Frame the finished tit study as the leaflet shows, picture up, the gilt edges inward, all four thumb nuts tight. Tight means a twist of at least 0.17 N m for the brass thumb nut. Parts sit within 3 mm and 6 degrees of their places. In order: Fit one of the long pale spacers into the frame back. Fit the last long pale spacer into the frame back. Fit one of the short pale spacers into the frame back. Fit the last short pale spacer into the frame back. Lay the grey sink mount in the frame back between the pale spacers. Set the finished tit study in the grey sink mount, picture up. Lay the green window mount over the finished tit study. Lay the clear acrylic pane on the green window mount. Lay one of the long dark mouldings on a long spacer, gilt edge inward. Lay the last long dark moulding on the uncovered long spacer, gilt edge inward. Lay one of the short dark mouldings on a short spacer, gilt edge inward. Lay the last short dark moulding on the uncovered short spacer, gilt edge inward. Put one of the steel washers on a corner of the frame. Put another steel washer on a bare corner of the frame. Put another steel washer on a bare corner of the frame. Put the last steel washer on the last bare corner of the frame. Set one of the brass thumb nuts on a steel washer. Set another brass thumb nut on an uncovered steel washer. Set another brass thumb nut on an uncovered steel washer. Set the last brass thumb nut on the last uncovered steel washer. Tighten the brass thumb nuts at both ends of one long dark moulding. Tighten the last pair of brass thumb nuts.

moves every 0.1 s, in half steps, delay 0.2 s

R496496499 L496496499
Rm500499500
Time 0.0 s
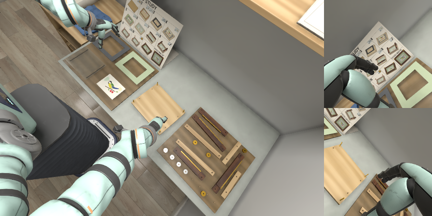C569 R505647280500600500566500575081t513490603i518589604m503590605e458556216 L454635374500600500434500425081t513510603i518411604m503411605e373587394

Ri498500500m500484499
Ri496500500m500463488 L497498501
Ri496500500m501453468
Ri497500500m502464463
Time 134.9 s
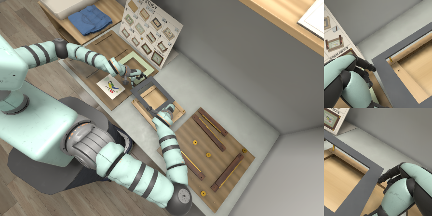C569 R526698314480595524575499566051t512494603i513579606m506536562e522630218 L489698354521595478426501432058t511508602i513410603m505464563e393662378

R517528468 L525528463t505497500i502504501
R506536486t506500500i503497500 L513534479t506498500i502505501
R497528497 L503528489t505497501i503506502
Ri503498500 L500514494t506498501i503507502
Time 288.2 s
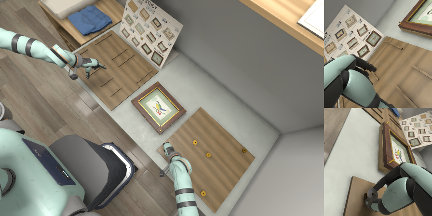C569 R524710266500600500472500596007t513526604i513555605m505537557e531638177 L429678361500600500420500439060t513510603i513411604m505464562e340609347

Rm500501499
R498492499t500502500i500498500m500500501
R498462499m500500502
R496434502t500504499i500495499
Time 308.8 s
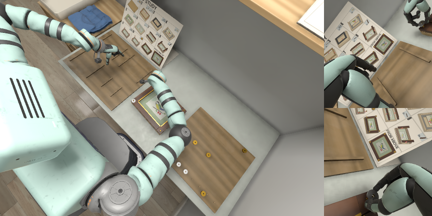C569 R511703366500600500524500597010t513523605i513555605m506536562e532653274 L451678383500600500420500440060t513510603i513411604m505464562e362609370

R499494497
R499492497
R499492497
hold
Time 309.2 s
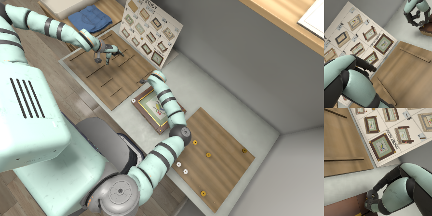C569 R510703366500600500524500597010t513523605i513555605m506536562e532652274 L451678383500600500420500440060t513510603i513411604m505464562e362609370

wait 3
R501496498
hold
R499496497
hold
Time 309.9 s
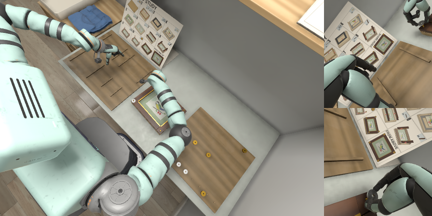C569 R511702366500600500524500597010t513523605i513555605m506536562e532652274 L451678383500600500420500440060t513510603i513411604m505464562e362609370

hold
hold
R502496497
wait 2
R501498498
hold
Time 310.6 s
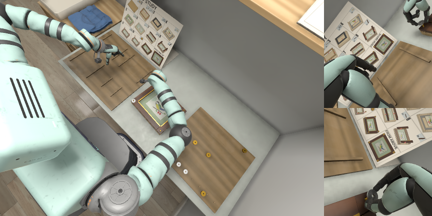C569 R511702366500600500524500597010t513523605i513555605m506536562e532652274 L451678383500600500420500440060t513510603i513411604m505464562e362609370

R498498499
R497498498
R496498495
R498498492
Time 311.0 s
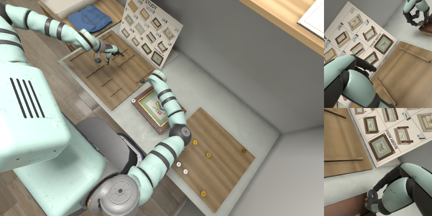C569 R511703367500600500524500597010t513523605i513555605m506536562e532652274 L451678383500600500420500440060t513510603i513411604m505464562e362609370

R502498494
R504498498
R503498499
R502498501
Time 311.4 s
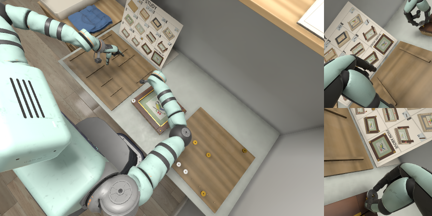C569 R511703366500600500524500597010t513523605i513555605m506536562e532653274 L451678383500600500420500440060t513510603i513411604m505464562e362609370

R498498499
R498498496
hold
hold
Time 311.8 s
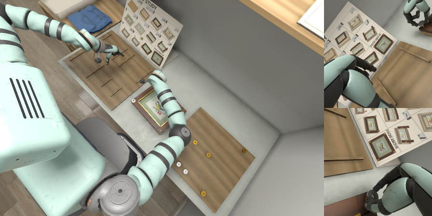C569 R511703366500600500524500597010t513523605i513555605m506536562e532653274 L451678383500600500420500440060t513510603i513411604m505464562e362609370

hold
R499494497
R499492497
hold
